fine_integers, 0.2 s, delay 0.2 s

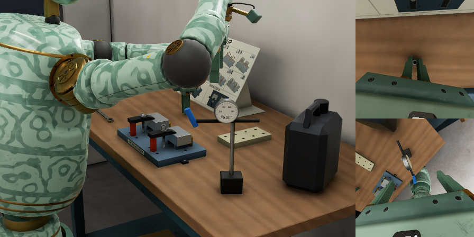R 397 -334 333, -1 0 -100, -61 -79 0, 110. L 632 219 17, 1 0 -100, -27 -96 0, 13. Base. Camera -329 -1454 716, 45 82 -35, 87 -49 -1
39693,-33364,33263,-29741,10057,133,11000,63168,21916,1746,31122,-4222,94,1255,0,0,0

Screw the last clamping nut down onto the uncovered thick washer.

39660,-33381,33280,-29739,10057,126,11000,57764,18655,6045,31197,-3103,91,10,-7,-6,-4
